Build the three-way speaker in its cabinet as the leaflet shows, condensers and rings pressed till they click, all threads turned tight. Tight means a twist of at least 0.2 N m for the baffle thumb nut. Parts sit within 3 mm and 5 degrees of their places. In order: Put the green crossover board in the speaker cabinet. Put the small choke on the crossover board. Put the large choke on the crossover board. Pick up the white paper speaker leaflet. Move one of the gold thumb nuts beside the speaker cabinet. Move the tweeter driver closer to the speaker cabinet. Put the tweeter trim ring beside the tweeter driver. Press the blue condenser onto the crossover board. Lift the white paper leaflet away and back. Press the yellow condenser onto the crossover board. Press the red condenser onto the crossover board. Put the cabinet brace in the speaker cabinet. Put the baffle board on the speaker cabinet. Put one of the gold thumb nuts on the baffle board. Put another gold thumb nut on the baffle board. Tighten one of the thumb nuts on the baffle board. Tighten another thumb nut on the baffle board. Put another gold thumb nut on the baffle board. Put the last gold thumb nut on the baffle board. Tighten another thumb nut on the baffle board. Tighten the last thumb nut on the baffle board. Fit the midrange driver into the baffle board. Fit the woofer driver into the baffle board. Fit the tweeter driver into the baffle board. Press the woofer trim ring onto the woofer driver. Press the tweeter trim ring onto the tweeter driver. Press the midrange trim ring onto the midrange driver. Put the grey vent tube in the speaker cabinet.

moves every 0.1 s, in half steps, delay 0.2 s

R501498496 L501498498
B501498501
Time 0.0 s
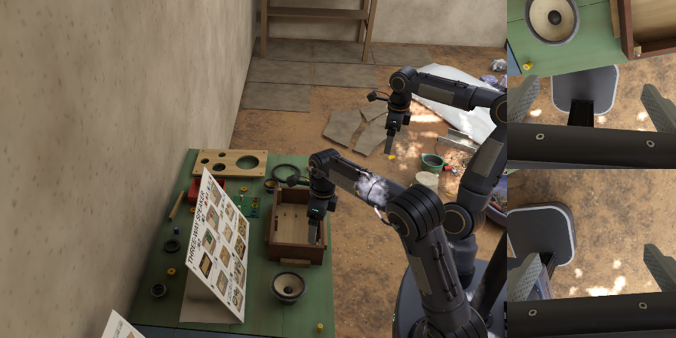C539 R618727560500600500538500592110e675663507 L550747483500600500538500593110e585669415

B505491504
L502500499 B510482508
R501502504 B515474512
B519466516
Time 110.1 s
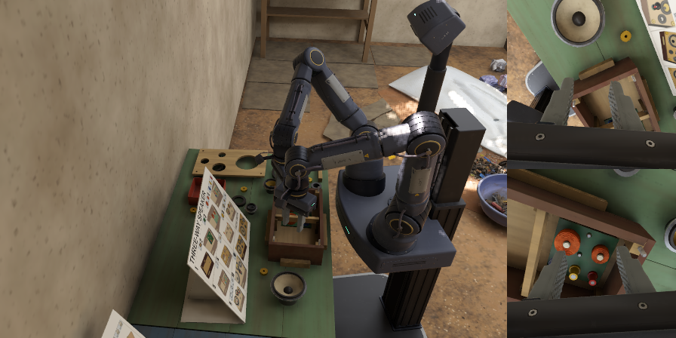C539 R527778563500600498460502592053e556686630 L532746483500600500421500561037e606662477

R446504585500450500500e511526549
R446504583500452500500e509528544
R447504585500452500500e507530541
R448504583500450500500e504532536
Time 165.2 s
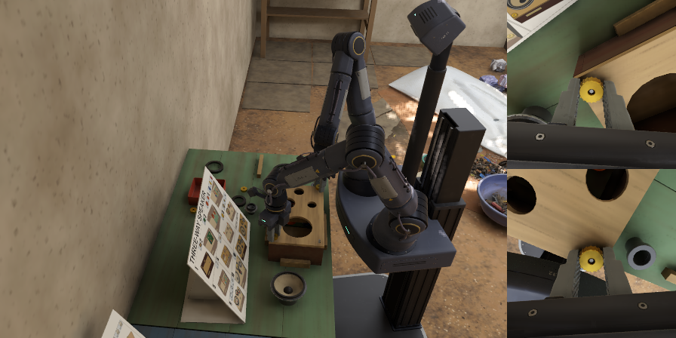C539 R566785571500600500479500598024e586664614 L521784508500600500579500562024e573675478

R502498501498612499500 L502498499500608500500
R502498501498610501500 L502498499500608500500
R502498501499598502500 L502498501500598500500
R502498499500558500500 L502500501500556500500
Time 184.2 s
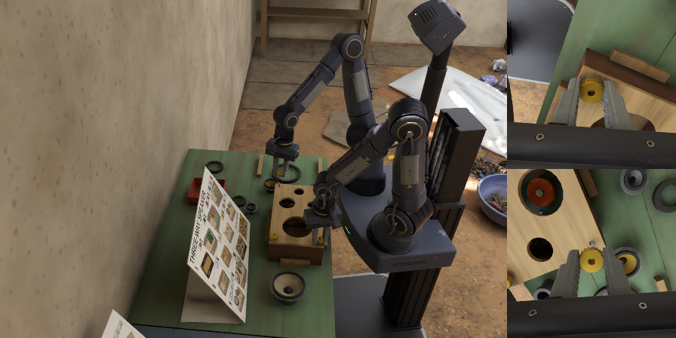C539 R529771574495599491410500543024e584664612 L558784504501600499402501479023e601661491

R498532499528500489500
R499540498528500487500
R501538498522500489500
R501528498512500495500
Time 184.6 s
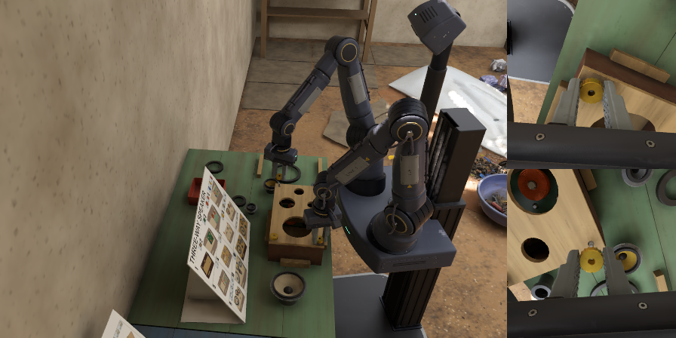C539 R529777574502600506410499543024e575666603 L558784504501600500402501479023e601661491

R502518501
R503508503
R505502505498500501500
R505500505490500506500
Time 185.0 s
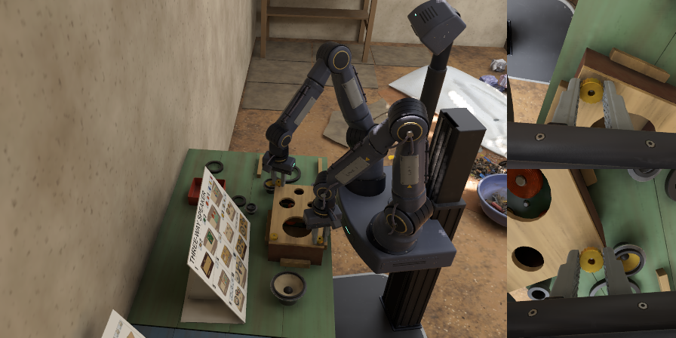C539 R529782574504599511410499543024e571668599 L558784504501600499402500479023e601661491

R503500503481500509500
R502500501474500512500
R502500501474500512500
R500498500483500508500
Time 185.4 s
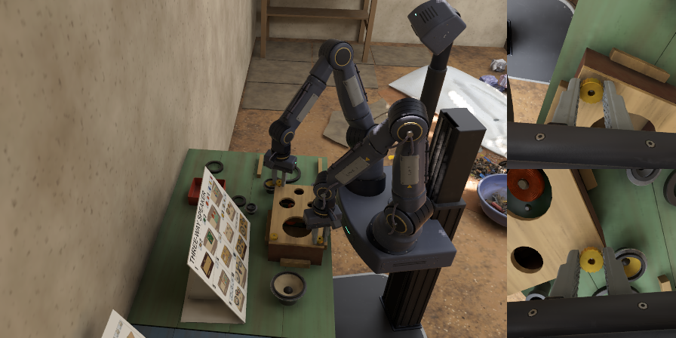C539 R529782575498600498410499543024e575667606 L558784504501600499402501479023e601661491

hold
hold
hold
hold
hold
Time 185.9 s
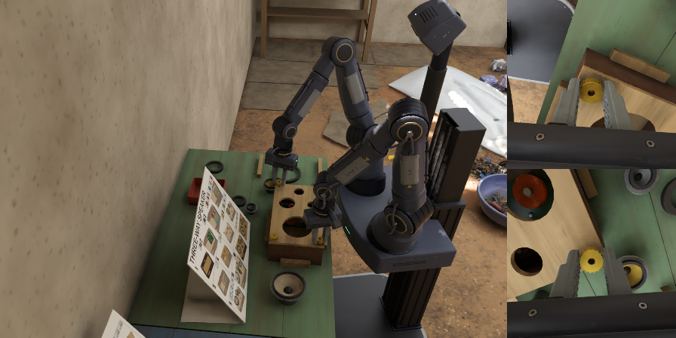C539 R529782575495599491410499543024e576666609 L558784504501600499402501479023e601661491

R504500501
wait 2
R502506501
R502512501
R502510501
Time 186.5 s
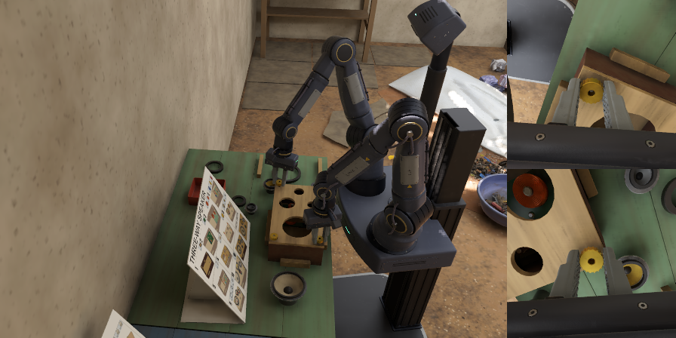C539 R529783575495599491410499543024e576666609 L558784504501600500402500479023e601661491

hold
hold
R502506501500500500513
hold
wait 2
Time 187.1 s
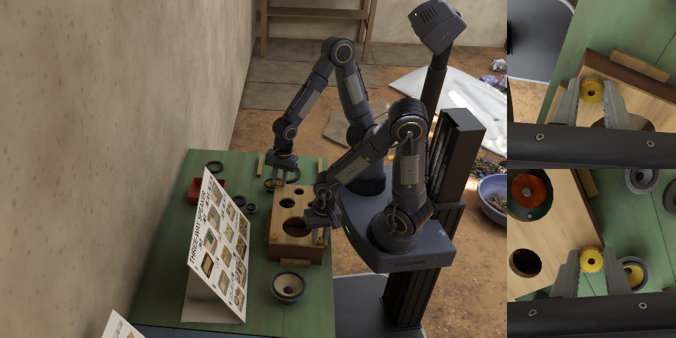C539 R529783575495599491410499543025e575667609 L558784504501600500402500479023e601661491

hold
hold
R502484501500498500500 L499502502502524501500
R502458501500494500500 L499502502502568501500
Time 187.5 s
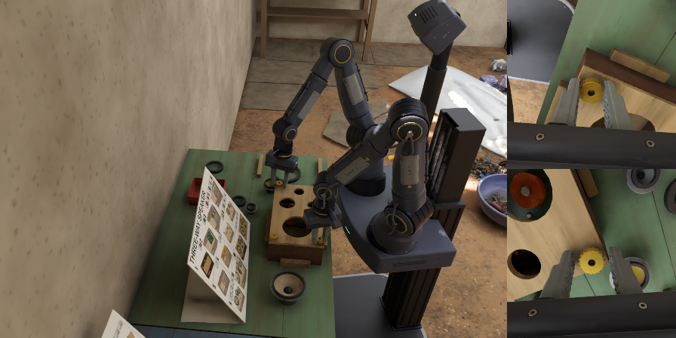C539 R529784575495599491410499543037e575667608 L558784504501600499402501479023e601661491

R502452499500476500500 L499502502502598501500
R502468499502448499500 L499502502502608501500
R502484501504428499500 L502502501500610500500
R502490501504422499500 L502502501500610500500
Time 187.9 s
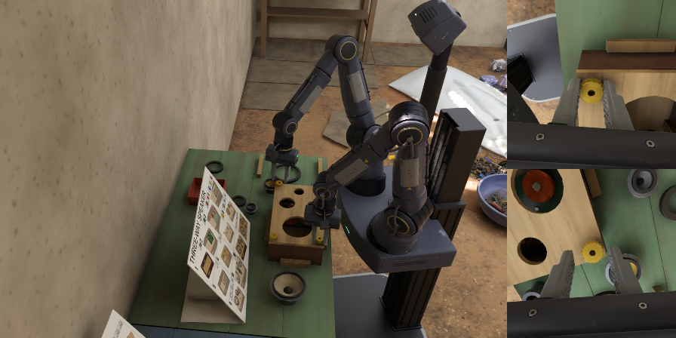C539 R529777575497600491403499523037e579666612 L558784504501600500409501541023e600662486

R504488501504422501500 L502502501502612501500
R504488501506424502500 L502502501502608501500
R502488501506422502500e500500500 L502502501500612500500
R502488501504422501500 L502502501500612500500
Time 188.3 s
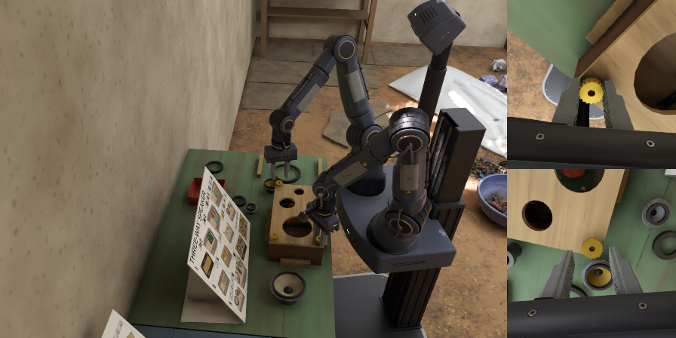C539 R530774575501600494406499466037e578667614 L558784504500600500466500594023e599663481

R502488501503422503500 L502502501500610500500
R501488502503422505500 L502502501500610500500
R500488500503422505500 L502502501500608500500
R500488500503422503500 L502502501500610500500
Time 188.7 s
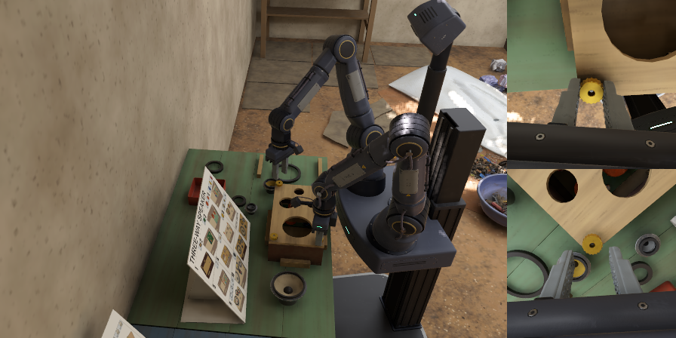C539 R529772575501600498441499419037e579667615 L558784504500600500546500589023e598664477

R499490498501442502500 L502502501500610500500
R500494500499472502500 L502502501500610500500
R502498501 L500502500500608500500
L500502500500608500500
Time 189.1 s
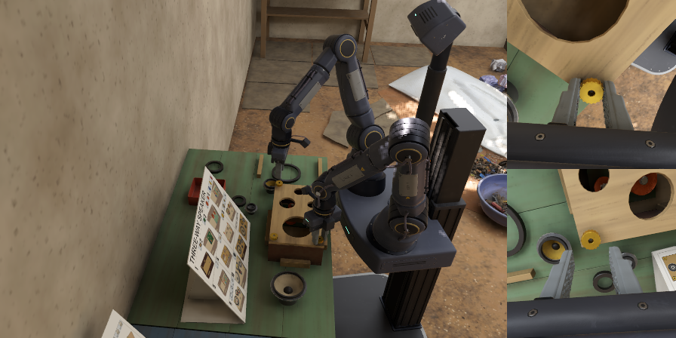C539 R529770575500600500479500402037e579667616 L558784504500600500596500527023e597665473

L500502500500610500500
L500502500500610500500
L500502500500610500500
L500502500500608500500
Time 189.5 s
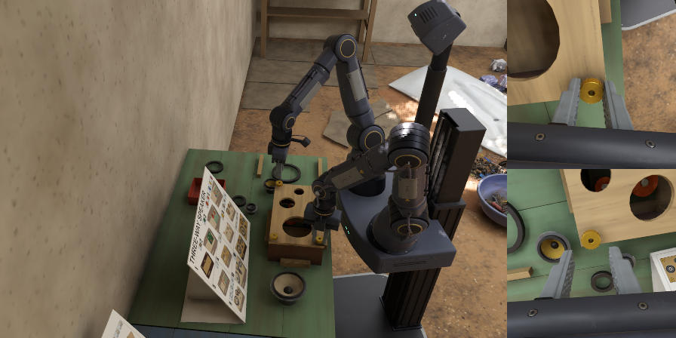C539 R529770575500600499479499402037e579667616 L558784504500600500585500448023e597667470

L500502500500610500500
L500502500500610500500
L500502500500584500500
L500500500500540500500
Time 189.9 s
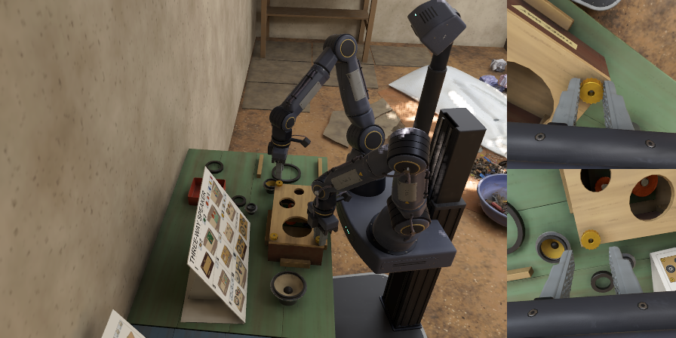C539 R529770575500600499479499402037e579667616 L558784504500600500520500402023e596668466

hold
L500500500500502500500
hold
hold
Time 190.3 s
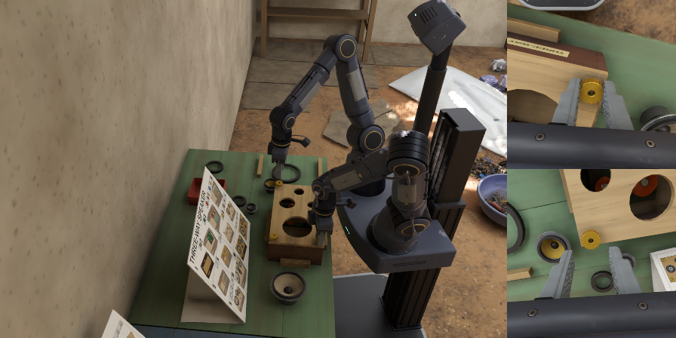C539 R529770575500600499479499402037e579667616 L558784504500600500503500400023e595668466

L500502500500500500510
L500502500500500500508
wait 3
L502498501
R504512501 L502498501500478500500
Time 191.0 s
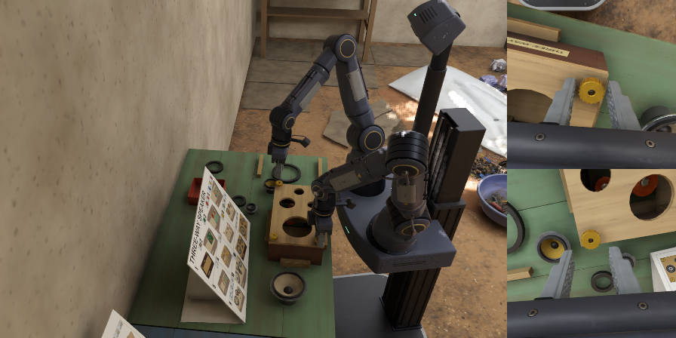C539 R529770575500600499479499402037e579667616 L557784504501600500503500400031e595669466

R504534501502500501500 L502498501500436500500
R504550501 L502500501500406500500
R504552501 L502500501500394500500
R502542501 L502498501500394500500
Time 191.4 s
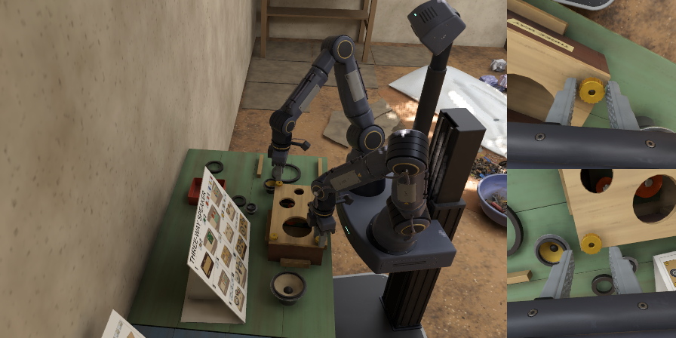C539 R529777575500600500479500402037e575668615 L557784504501600500543500410031e595668467

R502528501 L502498501498396499500
R502514501 L502500499498396499500
R502506501 L502500499500394500500
L502498501500394500500
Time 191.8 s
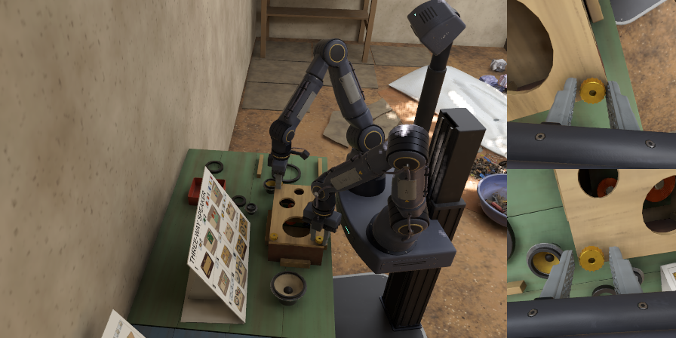C539 R529784575500600500479500402037e570670613 L557784504501600500594499467031e596667470

L502498501498396499500
L502498501498396499500
L502500501499394502500
L502500501499396502500
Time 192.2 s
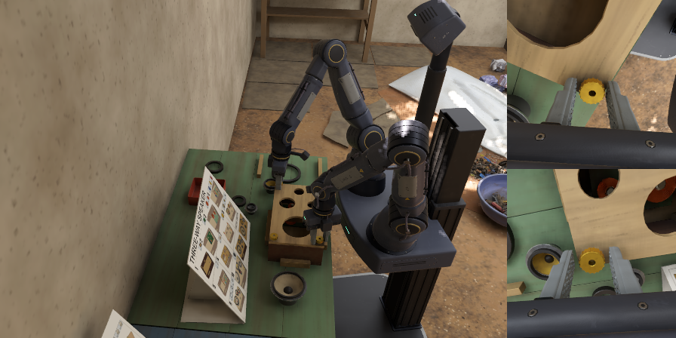C539 R529784575500600500479500402037e570670613 L557784504501600500590499544031e597665473

L502498499500398500500
L502498501500394500500
L502500501500394500500
L502500501500396500500
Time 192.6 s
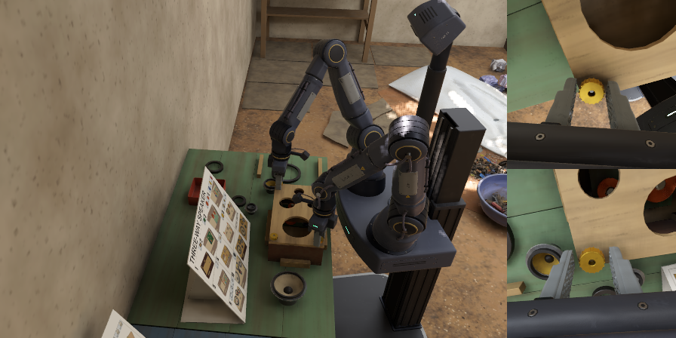C539 R529784575500600500479500402037e570670613 L557784504500600500531500595031e598664477

L502498501500396500500e501492525
L502498501500396500500
L502500501500394500500
L502500501500396500500
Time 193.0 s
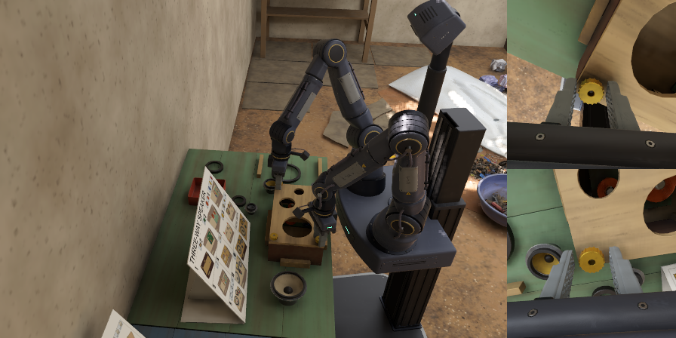C539 R529784575500600500479500402037e570670613 L557784504500600500454500589031e599663482

L502498499500396500500
L502498499500396500500
L502500501498394499500
L502500501498396499500
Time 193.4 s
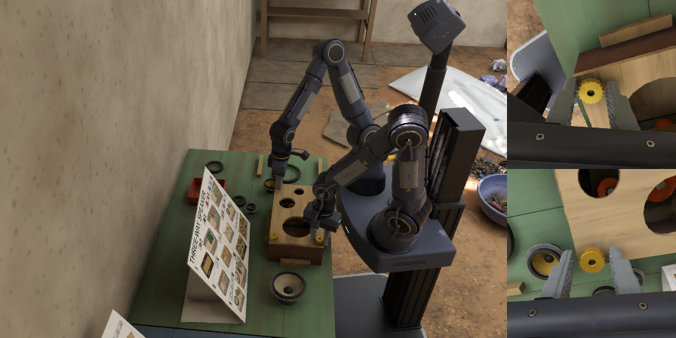C539 R529784575500600500479500402037e570670613 L558784504500600500404500530031e600662486

L502500501499396502500
L502498501499396502500
L502498501500396500500
L500500500500418500500
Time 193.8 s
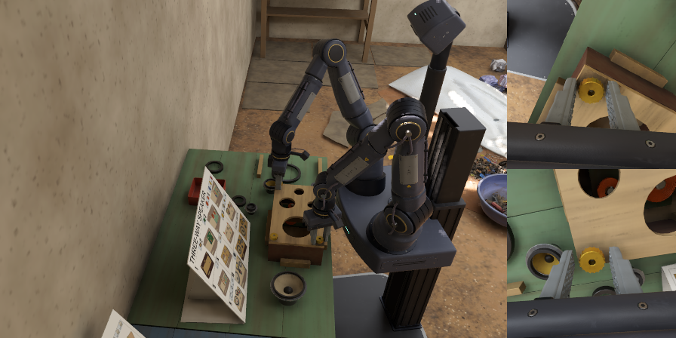C539 R529784575500600500479500402037e570670613 L558784504500600500412500453031e601661493

L501500498500462500500
hold
hold
hold
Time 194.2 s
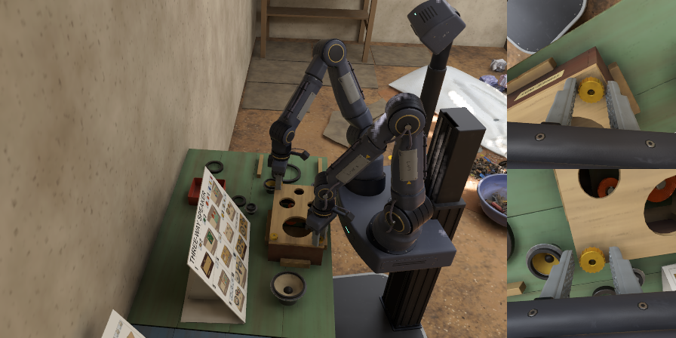C539 R529784575500600500479500402037e570670613 L557784504501600500435501424031e601661497

R502498501500500500463 L502498501500500500469
hold
L502500501
hold
hold
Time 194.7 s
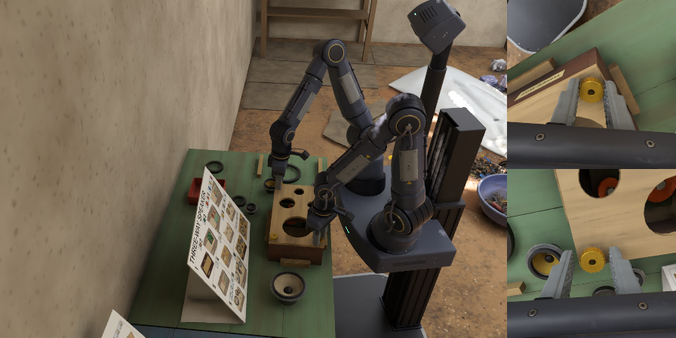C539 R529784575500600500479500402037e570670613 L557784504501600500435501424024e601661497

hold
hold
hold
R502500501500524500500 L502500499499524502500
R502500501500566500500 L502500499499566502500
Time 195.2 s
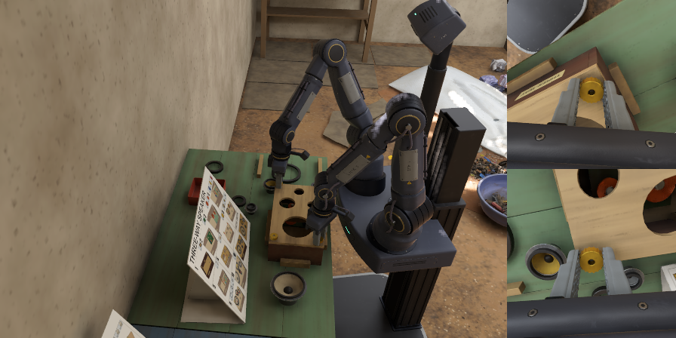C539 R529784575500600500479500402023e570670613 L557784504501600500435501424024e601661497

R502500501500596500500 L502500499500596500500
R502500501500606500500 L502500499500604500500
R502500501500606500500 L502500499500604500500
R502500501500606500500 L502500499500604500500
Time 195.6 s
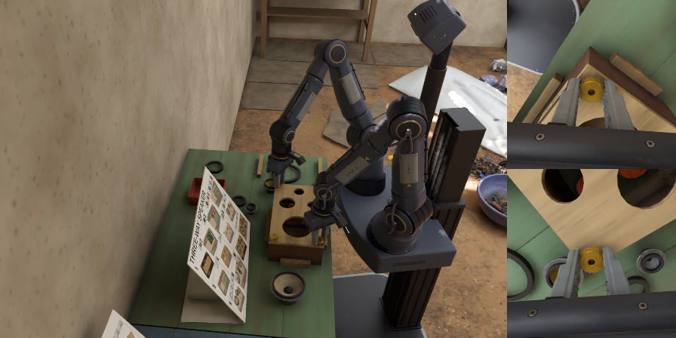C539 R529784575500600500426500433023e571669610 L558784504500600500403500476024e600661491

R501500502500608500500 L501500498500606500500
R503500503500604500500e510492472 L500500500500604500500
R503500503500606500500 L500500500500606500500
R504500501500604500500 L500500500500604500500
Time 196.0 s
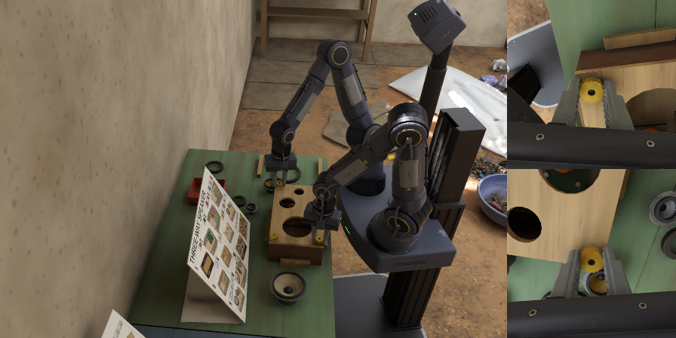C539 R529784575500600500400500507023e573667605 L558784504500600500415500553024e599662485

R504500501500604500500 L500500500500604500500
R504500501500606500500 L500500500500606500500
R504500501500606500500 L500500500500606500500
R504500501500606500500 L500500500502604501500
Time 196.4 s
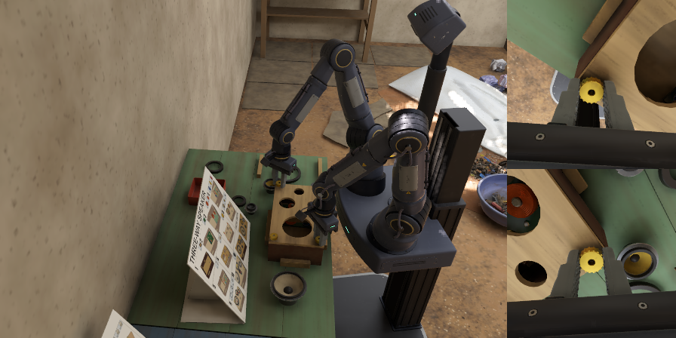C539 R529784575500600500435500576023e575666599 L558784504500600500478500597024e598663480

R504500501500606500500 L500500500502604501500
R504500501500606500500e511498460 L500500500500606500500
R504500501500608500500 L499500502500606500500
R504500501500606500500 L499498502500604500500
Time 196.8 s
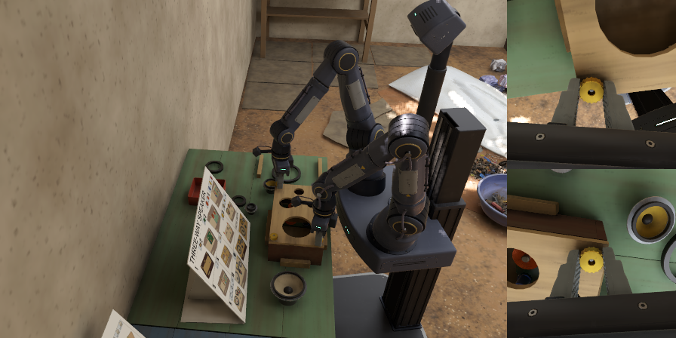C539 R529784575500600500509500600023e577665592 L558784504500600500554500584024e598664476

R504500499500606500500 L499498502500606500500
R504500499500606500500 L499498502502608501500
R504500499498606499500 L501498502502606501500
R504500499500604500500 L501498502500604500500
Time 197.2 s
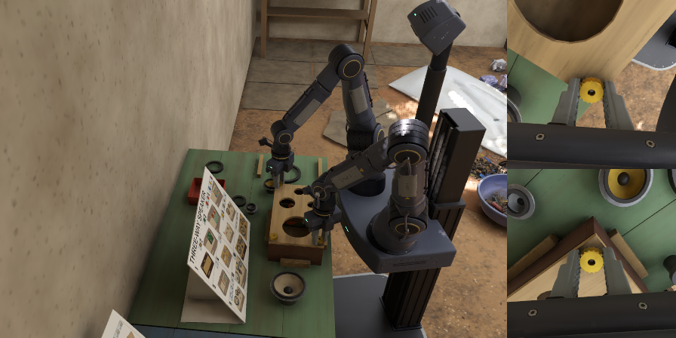C539 R529784575500600501578500563023e579665583 L558784504500600500598500521024e597666472

R504500499500604500500 L501498502500604500500
R504500499500604500500 L501498502502604501500
R504500499500606500500 L501498502500604500500
R504500499500606500500e513518437 L501498502500606500500
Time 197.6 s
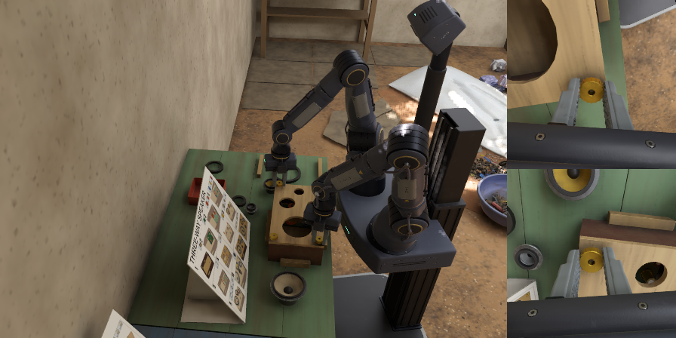C539 R529784575500600500599500489023e581667573 L557784504500600500584500445024e596667469

R502498499500582500500 L501498502502606501500
R502498499500538500500 L502498501500604500500
L502498501500582500500
L502498501501540498500
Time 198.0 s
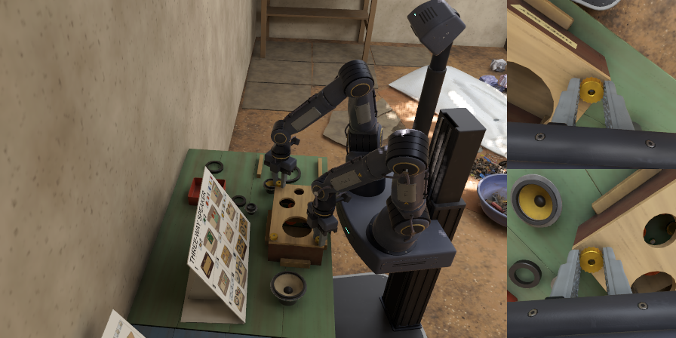C539 R529784575500600500577500437023e583670563 L557784504500600500520500402024e595668466

hold
hold
R502498501500500500510 L502498501500500500510
R502498499500500500508 L502498501500500500508
hold
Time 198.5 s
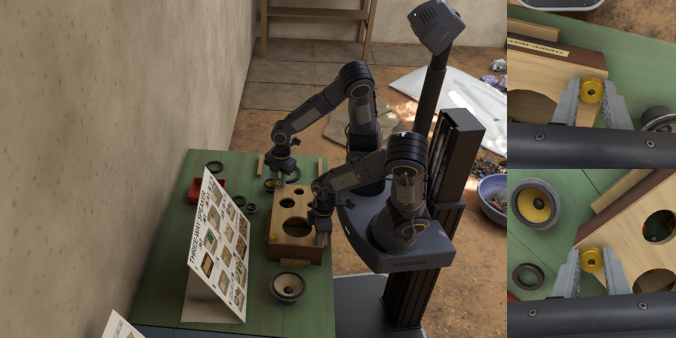C539 R529784575500600500577500436023e583670563 L557784504501600500502500400024e595669465

hold
R501500502
hold
R501500502500492500500 L502500501500492500500
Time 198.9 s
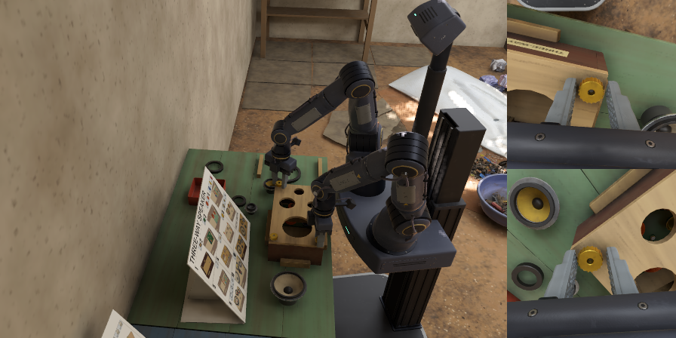C539 R529784575500600500577500436031e583670563 L557784504501600500502500400032e595669465

R502500501500456500500 L502500501500456500500
R502498501500418500500 L503498503499416502500
R501498502499400502500 L501498502499398502500
R501498502499398502500 L502498501500396500500
